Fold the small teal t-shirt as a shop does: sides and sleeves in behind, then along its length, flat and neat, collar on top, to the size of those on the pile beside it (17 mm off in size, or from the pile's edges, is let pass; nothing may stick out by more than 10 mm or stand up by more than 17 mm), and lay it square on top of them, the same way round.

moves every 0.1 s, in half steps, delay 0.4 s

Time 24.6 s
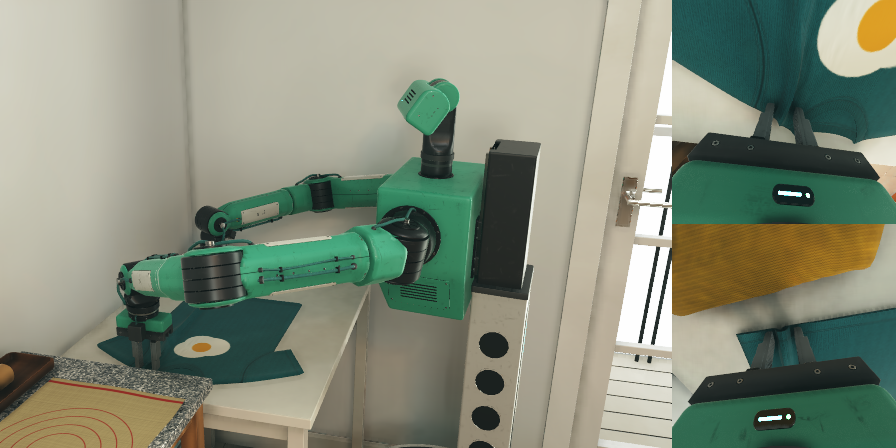C519 R419698677500600500598500478025e491639735 L397698581500600500597500478025e449610510

hold
hold
R502502501
R502502501501500498496 L503502499498500499495
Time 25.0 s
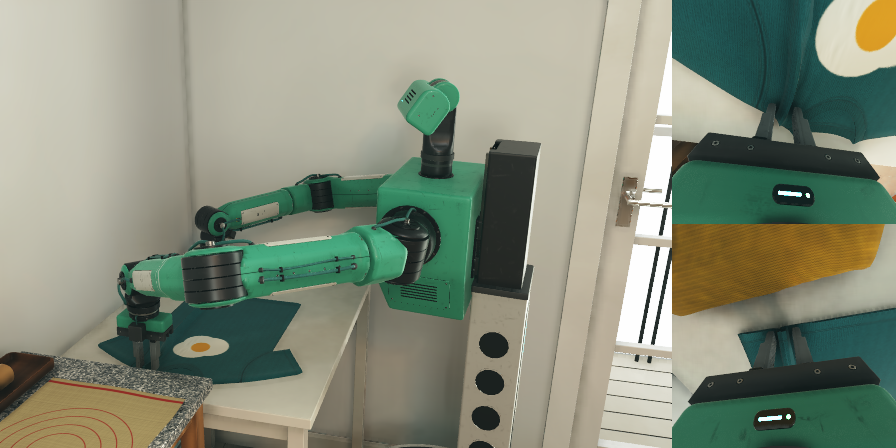C519 R419698677500600500598500478021e491639735 L397698581500600500597500478021e449610510

hold
hold
hold
R502502501499500502496 L502504501500500500497
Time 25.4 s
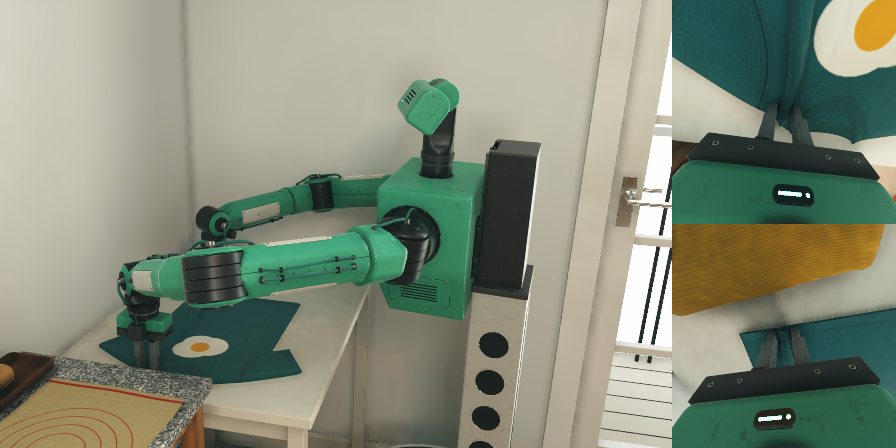C519 R419698677500600500598500478017e491639735 L397698581500600500597500478017e449610510

hold
hold
hold
R504502502500500500493 L503504499500500500493
